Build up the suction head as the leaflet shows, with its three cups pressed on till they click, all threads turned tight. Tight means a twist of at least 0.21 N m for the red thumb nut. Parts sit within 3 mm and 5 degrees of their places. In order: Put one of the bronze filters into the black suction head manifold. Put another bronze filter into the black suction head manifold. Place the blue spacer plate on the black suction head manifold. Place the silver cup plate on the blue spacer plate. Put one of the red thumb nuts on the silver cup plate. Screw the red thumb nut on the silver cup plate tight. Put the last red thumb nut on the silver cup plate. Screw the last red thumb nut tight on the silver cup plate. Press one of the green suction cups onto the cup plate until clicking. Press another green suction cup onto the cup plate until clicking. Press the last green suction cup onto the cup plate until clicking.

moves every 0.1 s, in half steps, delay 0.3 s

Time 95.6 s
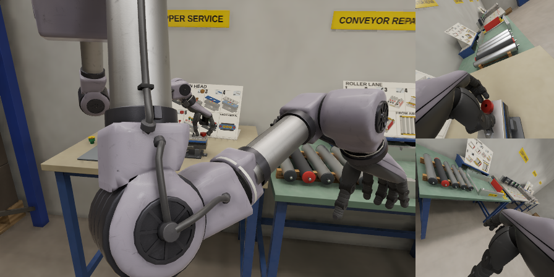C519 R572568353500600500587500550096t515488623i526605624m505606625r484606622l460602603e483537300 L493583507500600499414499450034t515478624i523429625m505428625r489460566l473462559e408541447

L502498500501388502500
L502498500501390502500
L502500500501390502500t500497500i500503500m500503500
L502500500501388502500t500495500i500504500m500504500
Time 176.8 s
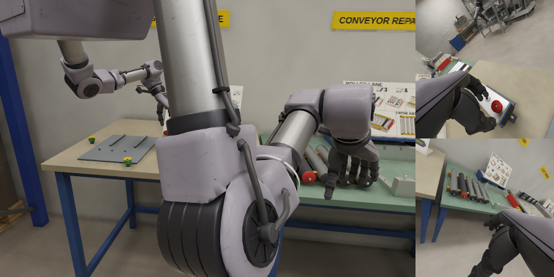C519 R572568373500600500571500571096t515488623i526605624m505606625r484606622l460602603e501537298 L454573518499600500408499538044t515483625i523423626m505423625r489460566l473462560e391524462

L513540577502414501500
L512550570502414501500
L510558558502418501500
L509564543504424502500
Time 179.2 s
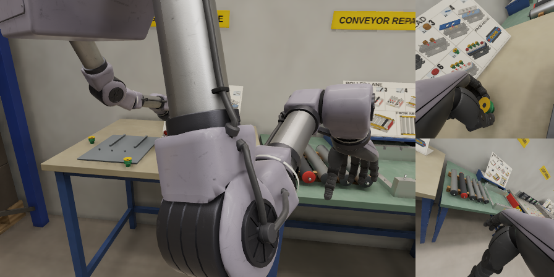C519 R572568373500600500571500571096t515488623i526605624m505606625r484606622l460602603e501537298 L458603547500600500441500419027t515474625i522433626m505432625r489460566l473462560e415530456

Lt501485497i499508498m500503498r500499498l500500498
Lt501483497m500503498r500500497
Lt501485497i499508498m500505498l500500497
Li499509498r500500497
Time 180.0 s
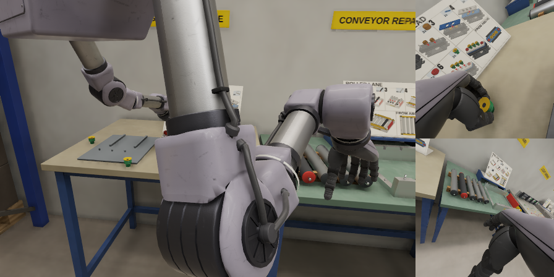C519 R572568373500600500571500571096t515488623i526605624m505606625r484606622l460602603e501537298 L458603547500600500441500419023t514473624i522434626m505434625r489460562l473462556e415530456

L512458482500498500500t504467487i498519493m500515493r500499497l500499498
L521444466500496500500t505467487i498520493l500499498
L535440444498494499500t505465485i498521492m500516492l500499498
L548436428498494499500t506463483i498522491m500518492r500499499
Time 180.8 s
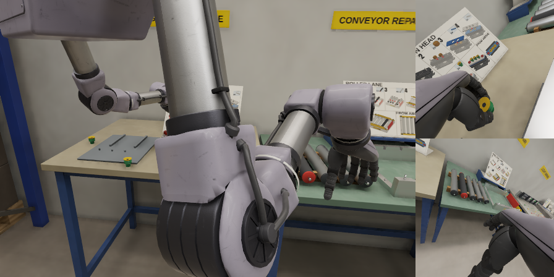C519 R572568373500600500571500571096t515488623i526605624m505606625r484606622l460602603e501537298 L467586533500600500444500417021t514471624i522435626m505435625r488458557l473461552e411537443

L549456426497494501500
L542474434499494502500
L529498459
L515514481
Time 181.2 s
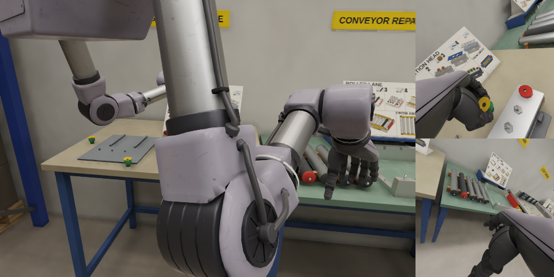C519 R572568373500600500571500571096t515488623i526605624m505606625r484606622l460602603e501537298 L477575518501600500448501415021t514471624i522435626m505435625r488457556l472460551e417541433

hold
L501504498
hold
hold
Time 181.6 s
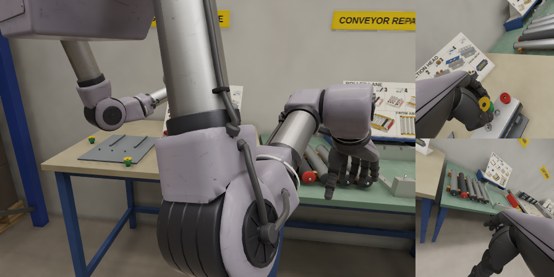C519 R572568373500600500571500571096t515488623i526605624m505606625r484606622l460602603e501537298 L483573508500600500450500413021t514471624i522435626m505435625r488457556l472460551e425542423

hold
L500504500499500497500
L500510500
L497512501501498498500
L498512499502498496500
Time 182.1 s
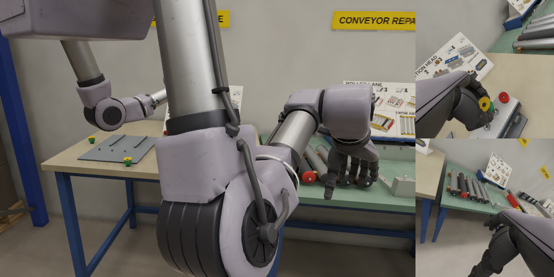C519 R572568373500600500571500571096t515488623i526605624m505606625r484606622l460602603e501537298 L483574508500600500450500413021t514471624i522435626m505435625r488457556l472460551e424542423

L498512499
L498512499499500497500
L500512500499500497500
L500512500
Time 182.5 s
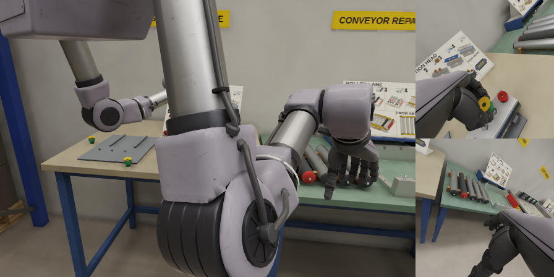C519 R572568373500600500571500571096t515488623i526605624m505606625r484606622l460602603e501537298 L483576508502600500451502413021t514471624i522435626m505435625r488457556l472460551e423542422

L500510500
L500506500
hold
hold
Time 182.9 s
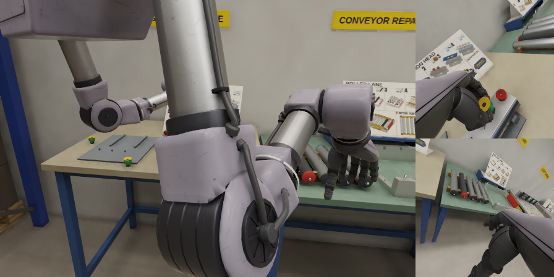C519 R572568373500600500571500571096t515488623i526605624m505606625r484606622l460602603e501537298 L483579508504600500451502413021t514471624i522435626m505435625r488457556l472460551e422542422

L500506500
L500512500
L500514500
L500518500
L499522497
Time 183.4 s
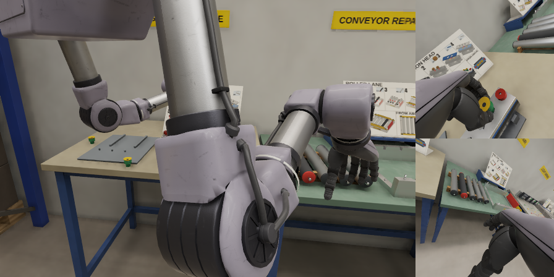C519 R572568373500600500571500571096t515488623i526605624m505606625r484606622l460602603e501537298 L483580508504600500451502413021t514471624i522435626m505435625r488457556l472460551e422542422

L499524497
L499516497
L497508496
L497502496
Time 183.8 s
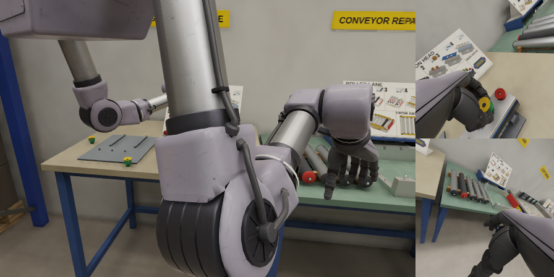C519 R572568373500600500571500571096t515488623i526605624m505606625r484606622l460602603e501537298 L483581508504600501451502413021t514473624i522436626m505437624r488457556l472460551e422542422

L498496499
L498496499
hold
hold
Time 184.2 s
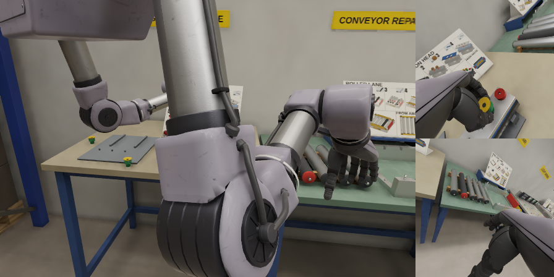C519 R572568373500600500571500571096t515488623i526605624m505606625r484606622l460602603e501537298 L483580508504600500451502413021t514472624i522436626m505436624r488457556l472460551e422543422

L500500500
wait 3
L498498499t503476493i499513496m500511496
Lt500496499i500502499m500502499
L498498499t500501500i500499500m500500499
Lm500500499
Lt500501500m500500499
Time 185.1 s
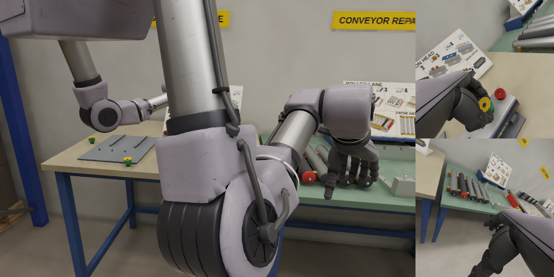C519 R572567373500600500571500571096t515488623i526605624m505606625r484606622l460602603e501537298 L483580508504600500451502413022t514473624i522435626m505435625r488457556l472460551e422542422

Li500500499
Lt500504500i500497500m500497500
Lt500506500i501492499m500492500r500502504l500501503
Lt501507500i501489499m500488500r500503506l500501504
Li501494499m500493500r500502508l500501504
Lm500499501l500501505
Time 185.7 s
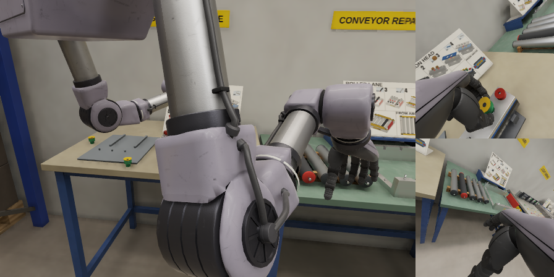C519 R572568373500600500571500571096t515488623i526605624m505606625r484606622l460602603e501537298 L483580508504600500451502413029t514476624i522431626m505432625r488457556l472460551e422542422

Li500502500r500500504l500501504
L500496500t500501500i500500501m500501500l500501504
L500484500m500499500
L498466499m500499500r500500501
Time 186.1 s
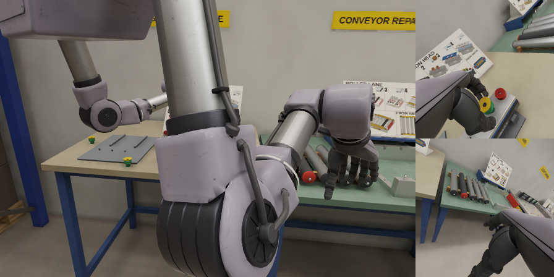C519 R572568373500600500571500571096t515488623i526605624m505606625r484606622l460602603e501537298 L483580508504600500451502413043t515482624i523423625m505424625r489460564l473462557e422542422

L489442494500498500500
L477422488500494500500
L448422474499492502500
L420438459499490502500
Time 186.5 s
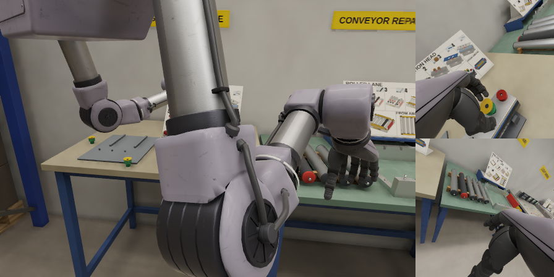C519 R572568373500600500571500571096t515488623i526605624m505606625r484606622l460602603e501537298 L483576508504600500451502413044t515482624i523423626m505424625r489460565l473462559e422542422

L400476449499488502500
L392510444499488502500
L390534443498490504500
L393548445498490504500
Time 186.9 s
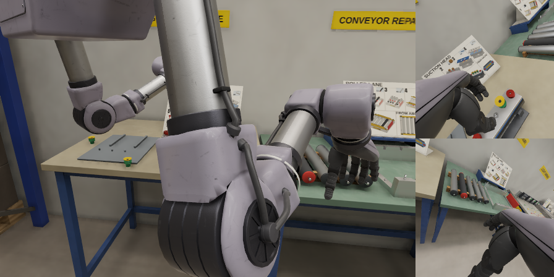C519 R572568373500600500571500571096t515488623i526605624m505606625r484606622l460602603e501537297 L470560501504600501457503410044t515482624i523423626m505424625r489460566l473462560e410544417

L397556447499488502500
L400562449499488502500
L404564451499490502500
L407568453499490502500
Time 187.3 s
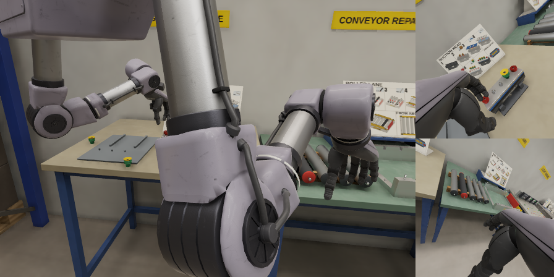C519 R572568373500600500571500571096t515488623i526605624m505606625r484606622l460602603e501537297 L447568489502600501465501406044t515482624i523423626m505424625r489460566l473462560e382540406

L422568460499490502500
L438568467499492502500
L461556479500494500500
L482538491500496500500
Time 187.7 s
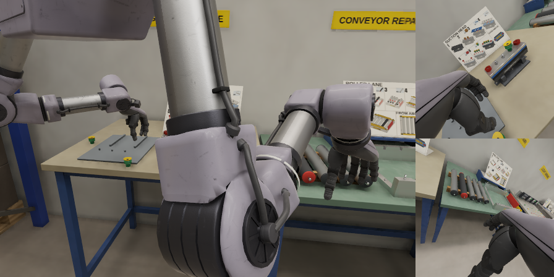C519 R572568373500600500571500571096t515488623i526605624m505606625r484606622l460602603e501537297 L426582479500600500472500404044t515482624i523423626m505424625r489460566l473462560e360528396

L496518498
L500506500
hold
hold
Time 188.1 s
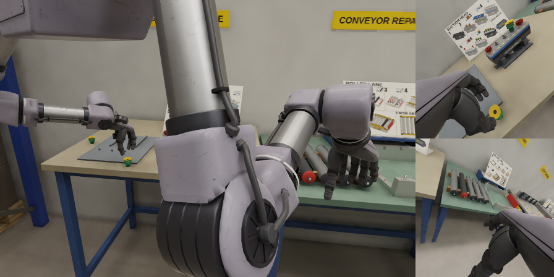C519 R572568373500600500571500571096t515488623i526605624m505606625r484606622l460602603e501537298 L419592475500600500476500403044t515482624i523423626m505424625r489460566l473462560e359526393

L500512500
L500524500
L500534500
L500540500t500499500i500503500m500502500
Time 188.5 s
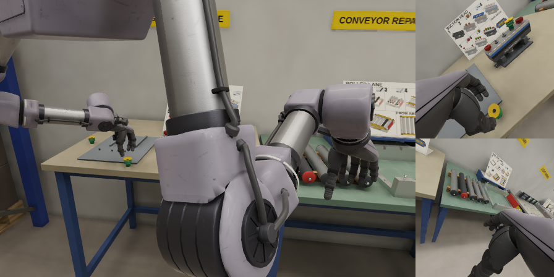C519 R572568373500600500571500571096t515488623i526605624m505606625r484606622l460602603e501537298 L419592475500600500476500403044t515482624i523423626m505424625r489460566l473462560e359526393

L500538500t500495500i499506499m500505500
L501528498i499506499m500505500
L500514500t500496500i499506500m500505500
L500506500t500496500m500505500
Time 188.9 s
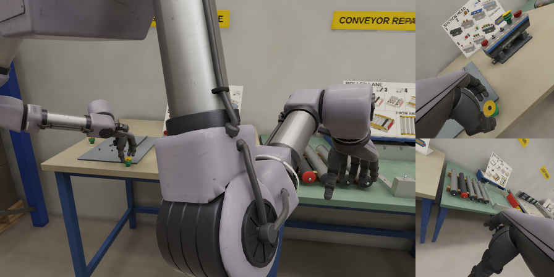C519 R572568373500600500571500571096t515488623i526605624m505606625r484606622l460602603e501537298 L419599475500600500476500403043t515482624i523424626m505424625r489460566l473462560e362528392

Li500504500m500505500
Lt500496500i499506500m500505500
Lt500496500m500505500
Lt500501500i500501500m500505500
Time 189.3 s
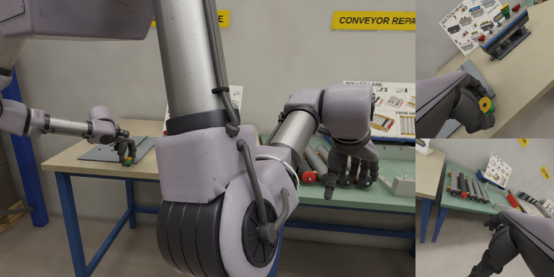C519 R572568373500600500571500571096t515488623i526605624m505606625r484606622l460602603e501537298 L419603475500600500476500403031t515477624i522431626m505431625r489460566l473462560e363529392

Li500499500m500506500
Lt501493499i500505499m500502499
Lt501485497i499508498m500503498r500500497l500500497
Lt501488498i499506499m500501498
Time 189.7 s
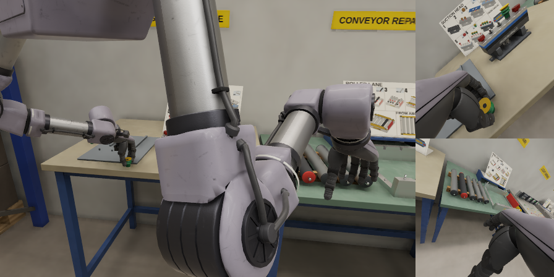C519 R572568373500600500571500571096t515488623i526605624m505606625r484606622l460602603e501537298 L419603475500600500476500403026t515476625i522434626m505436626r489460566l473462560e363530392

Lm500503498r500500497
Lt501488497i499507498m500504498r500500497l500500498
L500498500t501485496i499510497m500506498l500500498
L502488501t502476493i499514496m500510496r500500497l500500498
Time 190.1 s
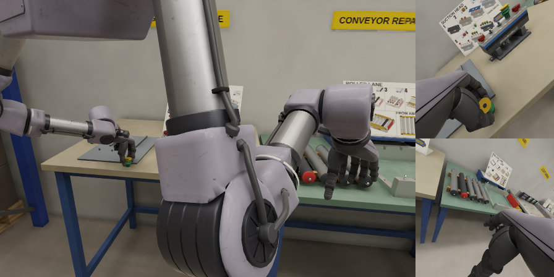C519 R572568373500600500571500571096t515488623i526605624m505606625r484606622l460602603e501537298 L419603475500600500476500403024t515475624i522435626m505436625r489460563l473462557e363529392

L506474506t503474491i499515495m500512495r500500497l500500498
L523458517500504500500t504473491i499516495m500512495l500499498
L544446528500508500500t504473491m500512495r500499498l500499498
L568444543500512500500r500499498l500499498
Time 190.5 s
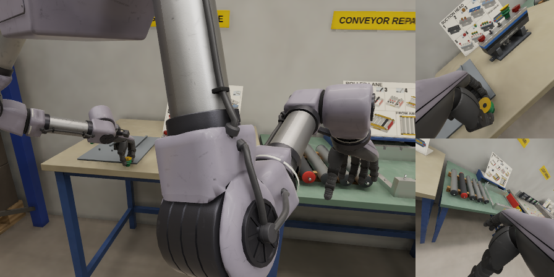C519 R572568373500600500571500571096t515488623i526605624m505606625r484606622l460602603e501537298 L420601475500600500476500403022t514474624i522436626m505437625r489460560l473462555e363529392

L584448554500512500500
L591448558500512500500
L593448559500514500500r500499499l500499499
L593448559500514500500
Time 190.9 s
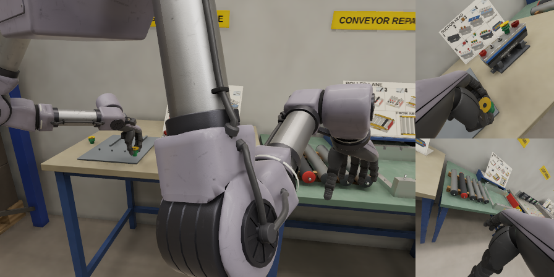C519 R572568373500600500571500571096t515488623i526605624m505606625r484606622l460602603e501537298 L428592481500600500471500404022t514473624i522436626m505437625r488459558l473461552e367533397

L590450557500512500500
L590450557500512500500
L590454557500512500500
L583468552500512500500
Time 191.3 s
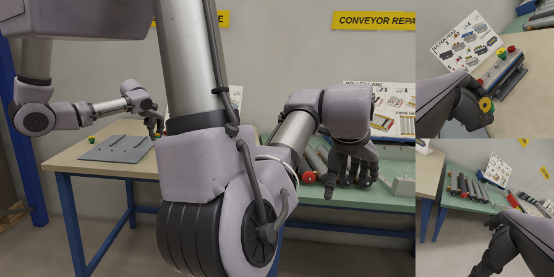C519 R572568373500600500571500571096t515488623i526605624m505606625r484606622l460602603e500537298 L450580495500600500461500408022t514473624i522436626m505438625r488458556l472460551e392543412

L573482546500510500500
L544502528500506500500t505471489i499517494m500512495r500499500l500499500
L520514513t504472490
L505516503500502500500t505469488i498518493m500513494
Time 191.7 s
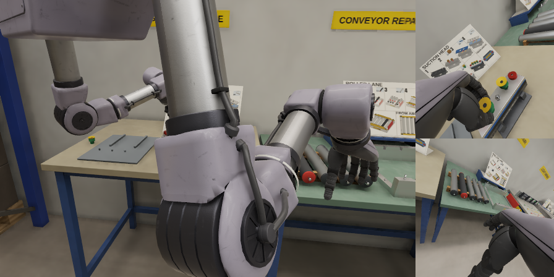C519 R572568373500600500571500571096t515488623i526605624m505606625r484606622l460602603e500537298 L467572505500600500454500411022t514473624i522436626m505438625r488458556l472460551e407543422

Lt504473490i499517494m500511495
hold
Lt504473491
hold
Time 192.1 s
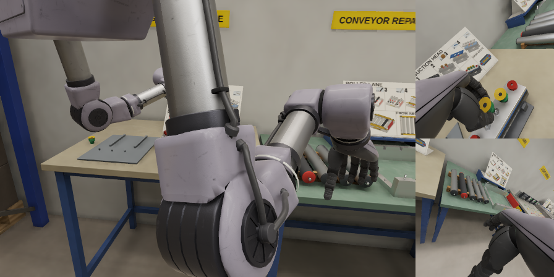C519 R572568373500600500571500571096t515488623i526605624m505606625r484606622l460602603e501537298 L473574509500600499451499413021t515473624i522436626m505438625r488457556l472459551e414543425

hold
L500502500501500498500
L498506499
L498510499500500496500
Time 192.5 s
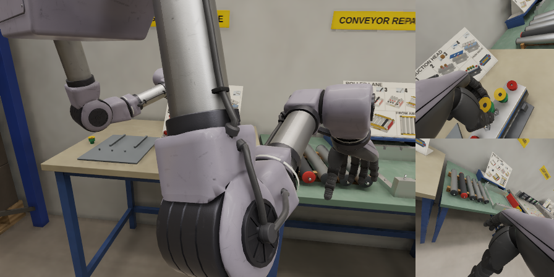C519 R572568373500600500571500571096t515488623i526605624m505606625r484606622l460602603e501537298 L473574509500600500451500413021t515473624i522436626m505438625r488457556l472459551e414543425

L499512502498500495500
L497512501498500495500
L497512501
L498512499499500497500
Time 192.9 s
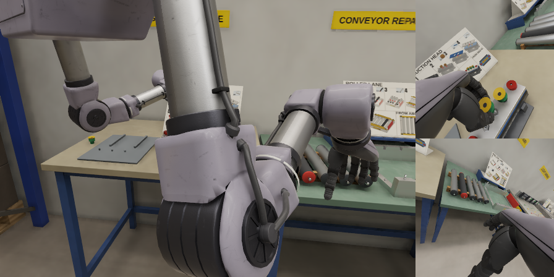C519 R572568373500600500571500571096t515488623i526605624m505606625r484606622l460602603e501537298 L473575509502600500451501413022t515473624i522436626m505438625r488457556l472459551e413543425

L500512500499500497500
L500512500
L500510500
hold
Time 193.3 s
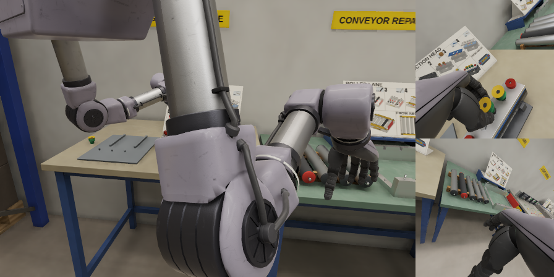C519 R572568373500600500571500571096t515488623i526605624m505606625r484606622l460602603e501537298 L473578509505600499451501413021t515473624i522436626m505438625r488457556l472459551e410543425

hold
hold
L500504500
L500510500
L500514500
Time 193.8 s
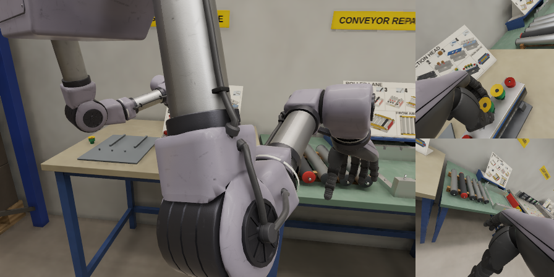C519 R572568373500600500571500571096t515488623i526605624m505606625r484606622l460602603e501537298 L473579510505600499451501413021t515473624i522436626m505438625r488457556l472459551e410543425

L500516500t503471490i499518494m500511496
L498522499t504467487i498519493m500512495
L499522497t504464485i498521492m500514495
L497514496t504462484m500516493
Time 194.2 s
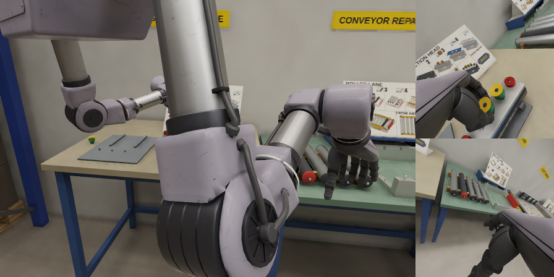C519 R572567373500600500571500571096t515488623i526605624m505606625r484606622l460602603e501537298 L473580510505600499451502413021t515473624i522436626m505438624r488457556l472459551e410543425

L497506496
L498500499m500516492
L498496499
L498494499
